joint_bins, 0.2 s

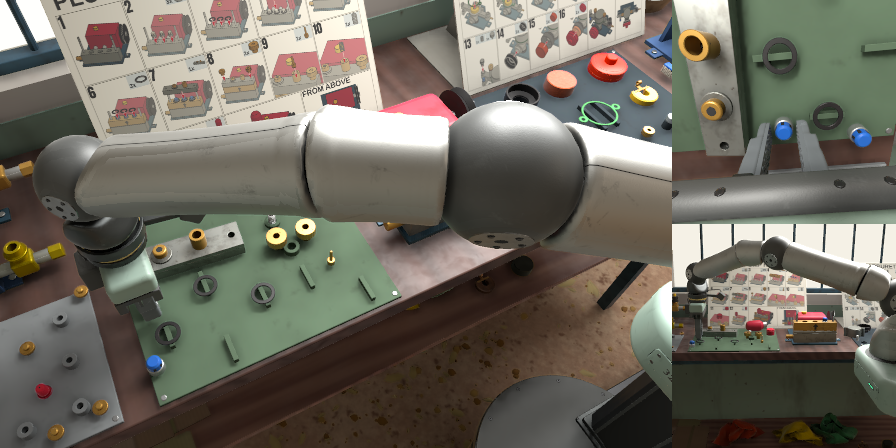R joints 24 69 -23 45 24 70 -42, 640 -385 25, 0 0 -100, 0 100 0, 25. Torso joints 531. Camera 587 5 621, -28 -53 -80, -89 45 1

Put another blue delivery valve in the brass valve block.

128 128 128 128 128 128 128 30 128
